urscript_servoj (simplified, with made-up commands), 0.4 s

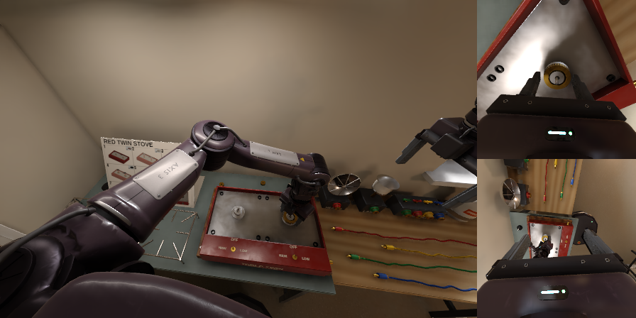R joints 154 32 -146 97 -74 49 -161, 489 -273 416, 0 0 -100, -90 -44 0, 110. L joints 87 -3 -111 68 -69 5 132, 487 -54 80, 0 0 -100, -51 -86 0, 64. Torso joints 786. Base. Camera 133 27 700, 66 26 -70, 36 -93 0
right: servoj([2.6952, 0.5541, -2.5532, 1.6863, -1.2839, 0.8501, -2.8065])
right: rq_move(0)
left: servoj([1.5201, -0.0502, -1.9381, 1.1887, -1.2105, 0.0795, 2.3026])
left: rq_move(107)
set_torso([0.786])
set_base([0.000, 0.000, 0.0000])

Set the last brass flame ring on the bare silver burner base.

right: servoj([2.7057, 0.5435, -2.5574, 1.6741, -1.2943, 0.8671, -2.8205])
left: servoj([1.7021, -0.0263, -1.9324, 1.3105, -1.2473, 0.2122, 2.3877])
set_torso([0.779])
set_base([0.000, 0.000, -0.0001])
